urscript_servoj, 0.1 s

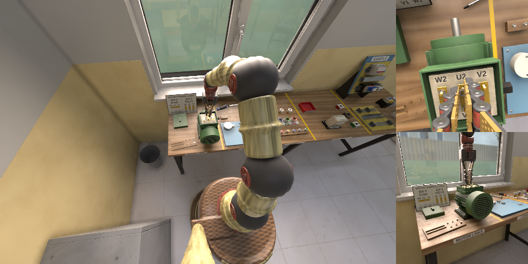R joints -4 19 28 85 0 48 -170, 632 46 214, -1 0 -100, -9 -100 0, 6. Torso joints 255. Camera 46 185 950, 51 -6 -86, -11 -99 0
servoj([-0.0740, 0.3326, 0.4876, 1.4800, 0.0027, 0.8454, -2.9753])
rq_move(243)
set_torso([0.255])

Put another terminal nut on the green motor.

servoj([-0.0741, 0.3408, 0.4931, 1.4784, 0.0030, 0.8327, -2.9753])
rq_move(255)
